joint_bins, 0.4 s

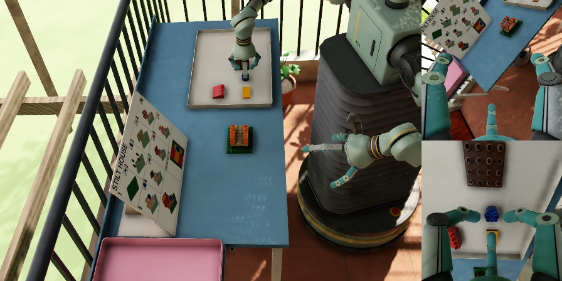R joints 62 59 -72 112 -140 107 61, 433 -320 45, 0 0 -100, -71 70 0, 43, tips 0 -30 133, 26 15 133, -26 15 133. L joints -10 67 42 128 -108 95 -132, 386 366 279, 57 -51 -64, -68 -73 -2, 142, tips 0 82 147, 71 -41 147, -71 -41 147. Torso joints 303. Base. Camera 805 1111 1332, -9 -65 -76, -97 23 -9

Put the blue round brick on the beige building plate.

123 126 128 126 126 124 133 78 128 128 128 128 128 128 128 128 128 128 128 128 128 128 128 128 255 128 128 128 128 128 128 128 128 128 128 128 128 128
